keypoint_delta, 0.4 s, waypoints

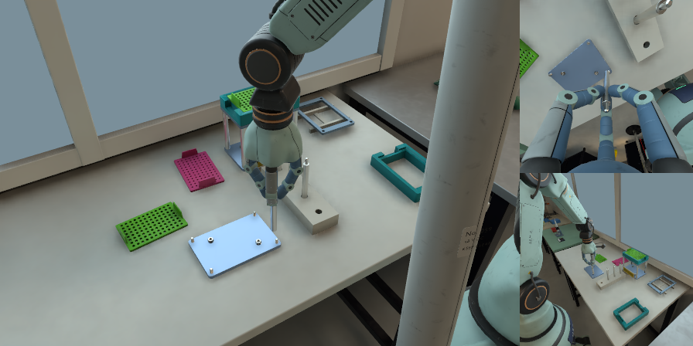R 13 509 562, 0 100 1, 82 0 -57, 6, tips 0 -11 146, 10 6 146, -9 5 146. Base. Camera 634, -1 64 77, 100 2 0

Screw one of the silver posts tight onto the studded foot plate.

R504511495506500496496500503t500511494i486490491m514492492 B500500500
